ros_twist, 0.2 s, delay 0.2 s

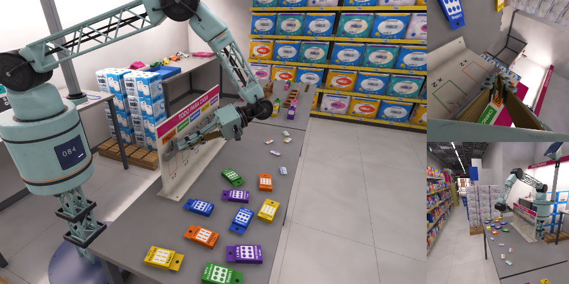R 623 136 1090, -71 -61 -35, 0 -50 87, 3. Base. Camera 1067 -562 1574, -36 79 -50, 91 41 -1

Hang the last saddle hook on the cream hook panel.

twist: {linear: {x: -0.004, y: 0.001, z: -0.061}, angular: {x: 0.00, y: 0.00, z: 0.00}}
gripper: {position: 0.000}
cmd_vel: {linear: {x: 0.000, y: 0.000}, angular: {z: 0.00}}
